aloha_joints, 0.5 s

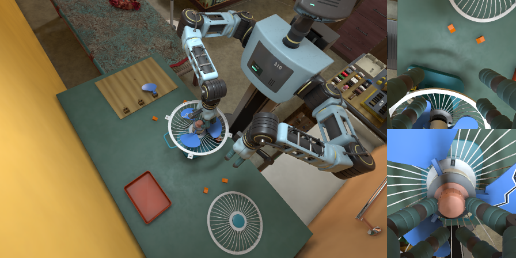R joints 103 16 -97 92 102 -86 166, 444 3 246, 0 0 -100, -2 -100 0, 24, tips 18 -20 131, 19 21 131, -19 12 131, -19 -10 131. L joints 105 50 -86 101 102 -103 -117, 464 211 329, 0 0 -100, 99 17 0, 55, tips 19 35 131, 19 -36 131, -19 -36 131, -19 36 131. Torso joints 717. Base. Camera 781 246 971, -34 -29 -89, -80 59 11
[1.825, 0.878, -1.498, 1.769, 1.786, -1.797, -2.048, 0.49, 0.019, 0.035, 0.131, 0.019, -0.036, 0.131, -0.019, -0.036, 0.131, -0.019, 0.036, 0.131, 1.791, 0.279, -1.688, 1.608, 1.777, -1.508, 2.899, 0.22, 0.018, -0.020, 0.131, 0.019, 0.021, 0.131, -0.019, 0.012, 0.131, -0.019, -0.010, 0.131, 0.717, 0.000, 0.000, 0.000]

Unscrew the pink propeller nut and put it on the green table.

[1.825, 0.878, -1.498, 1.769, 1.786, -1.797, -2.048, 0.49, 0.019, 0.036, 0.131, 0.019, -0.036, 0.131, -0.019, -0.036, 0.131, -0.019, 0.036, 0.131, 1.791, 0.279, -1.688, 1.608, 1.777, -1.508, 2.898, 0.05, 0.019, 0.004, 0.119, 0.019, -0.016, 0.110, -0.019, -0.025, 0.107, -0.019, 0.027, 0.105, 0.717, 0.000, 0.000, 0.000]
